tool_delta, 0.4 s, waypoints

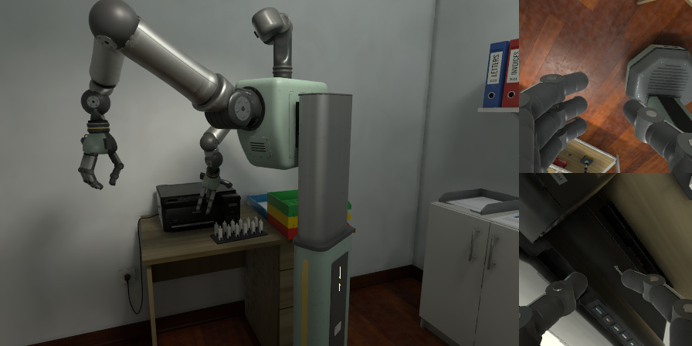R -230 405 1495, -15 85 51, -26 46 -85, 29, tips 0 -25 145, 23 100 131, 0 22 147, -23 103 129. L -467 211 963, 1 100 0, 63 0 78, 31, tips 0 25 145, 23 -23 146, 0 -24 147, -23 -23 146. Base. Camera 582, 0 19 98, 100 1 0

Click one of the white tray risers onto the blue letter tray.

R532552508505504556499t500501500i500503497m500500500r500501500 L499500500500500500499t500500500i500500500m500500500r500500500 B500500500
